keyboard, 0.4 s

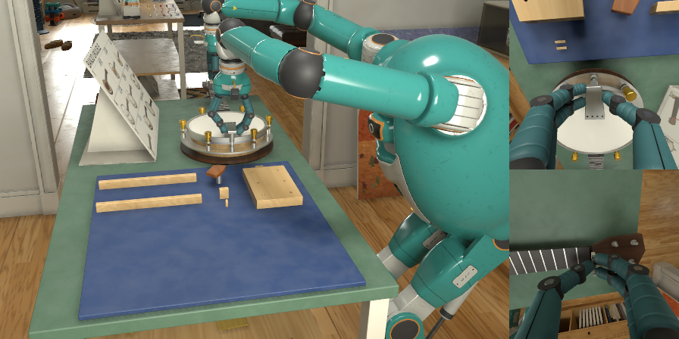R -127 464 1769, -1 99 12, -16 -12 98, 0, tips 0 -9 144, 12 8 146, -12 8 146. L -57 472 1317, -2 100 9, -100 -2 -8, 20, tips 0 19 145, 12 -18 146, -12 -18 146. Base. Camera 568, 0 41 91, 100 0 0

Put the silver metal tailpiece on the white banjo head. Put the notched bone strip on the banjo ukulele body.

L> f8 x14
